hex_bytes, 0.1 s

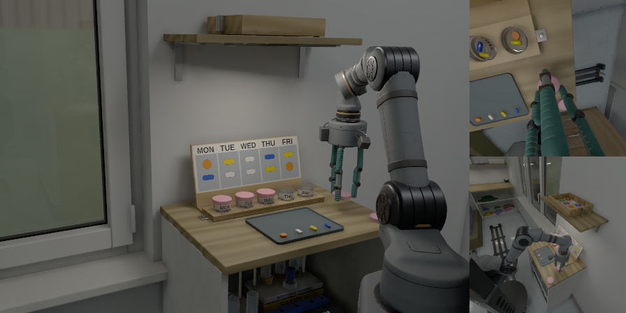R 302 403 1201, 0 100 0, 52 0 86, 50. Base. Camera 1253, 1 25 97, 100 -2 0

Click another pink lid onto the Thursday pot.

9197AB7B28008008009F4800800800
